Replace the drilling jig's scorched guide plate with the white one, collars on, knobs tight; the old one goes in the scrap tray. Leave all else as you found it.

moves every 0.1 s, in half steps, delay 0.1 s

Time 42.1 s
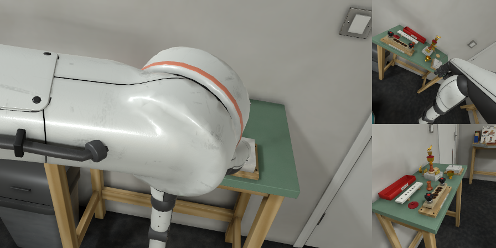C538 R505602329501600500532500595136t521485675i530648677m506649678r482650673l460647646e397530279

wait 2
Ri501500500m501500500r500485502l500497502
Ri503500500m502500500r501441491l502469509
Ri503500500m503500500r502417458l509424494
Rr503431425l510414454
Rr502469435l506447436
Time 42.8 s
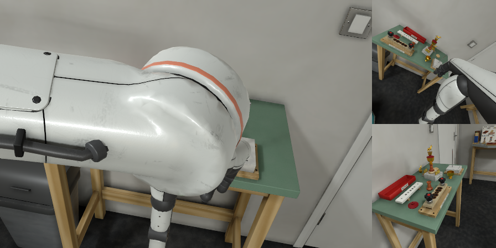C538 R505602329501600500532500595136t521485675i533648677m508649678r484572646l466587649e397530279

Rl501487452
Rr501500492l499502479
R500500500i501498501r501500497l501501493
R496500509t500506501i501491501m500494500l501500496
R490500522500498500500t500511502i500486501m500488500
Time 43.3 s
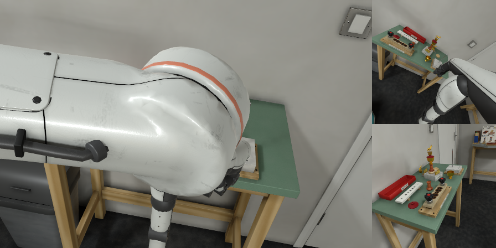C538 R505602330500600500532500595136t521486676i534645678m509648678r486557594l469555586e397530279

R484504545500496500500t500512501i500488500m500488500
R475506570500496500500t500513500i500490499m500488500
R467508593500494500500t500510500i500489500m500488500
R464508606501492498500t500511500i500488500m500488500
R462510612502492499500t500512500i500487500m500488500
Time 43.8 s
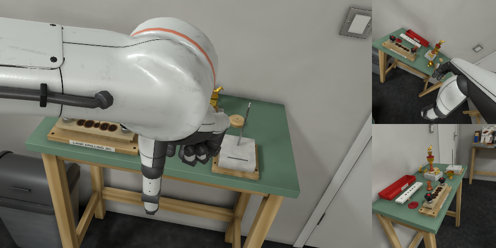C538 R499603347500600499528501596102t521503677i533626678m509629678r486557594l469555585e398530279

R460510613502492499500t500510500i500488500m500488500
R460510613502492499500t500510500i500488500m500488500
R460510613504492501500t500510500i500488500m500488500
R460510613504492501500t500510500i500495500m500488500
R460510611504494499500t500510500i500495500m500495500
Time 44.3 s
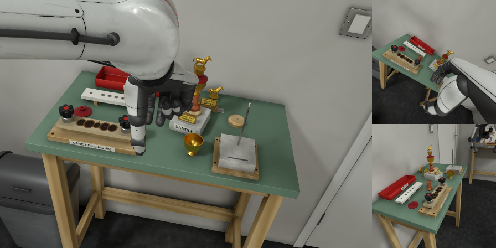C538 R488607381500600499520501598063t521522677i533605678m509607678r486557594l469555585e406531285

R460508611504494499500t500502500i500499500m501500500
R462508610504492499500t500507499i500493499m500495499r500501498l501501498
R462510610504492499500t500501500i500499500m500497500r500501500l501500499
R463510608504492499500t500506499i500497499m500497499
R463508600504494501500t501516497i499494499m500493498r499500497l500500497
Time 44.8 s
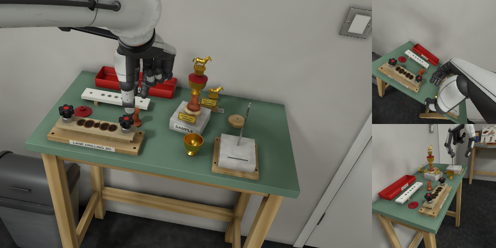C538 R478609411501600499514501599052t521529676i534601678m509602678r486557593l470555584e414534298

R467506593504494501500t500501500i500502500m500501500r500500501l500500501
R474506574l500500501
R483504549504496499500
R491500525
R498498508
